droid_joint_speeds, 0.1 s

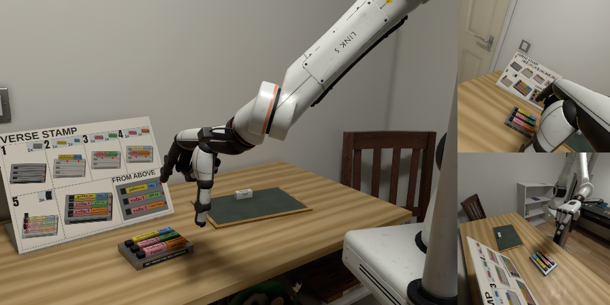R joints -79 3 132 103 -42 -37, 293 500 201, 19 25 -95, 89 35 27, 91, tips 21 -10 177, 21 143 178, 9 62 106, -14 57 93, -30 56 85. Torso joints 555. Camera -533 620 548, 92 -24 -29, -25 -97 2

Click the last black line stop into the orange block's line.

[0.00, 0.00, 0.00, 0.00, 0.00, 0.00, 0.27, 0.000, 0.000, 0.000, 0.000, 0.000, 0.000, 0.000, 0.000, 0.000, 0.000, 0.000, 0.000, 0.000, 0.000, 0.000, 0.000]
